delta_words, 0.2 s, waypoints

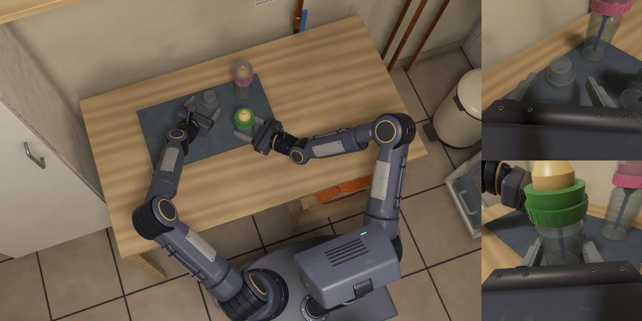R -12 1596 671, -83 26 49, 51 0 86, 59. L -139 1589 739, 31 52 80, 90 11 -43, 84. Base. Camera 1659, -1 95 33, 100 1 0

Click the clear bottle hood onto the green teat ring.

R right 0 tipaway 0 close 10 L right 2 down 7 away 6 tipnear 1 ccw 4 tipright 7 B500500500
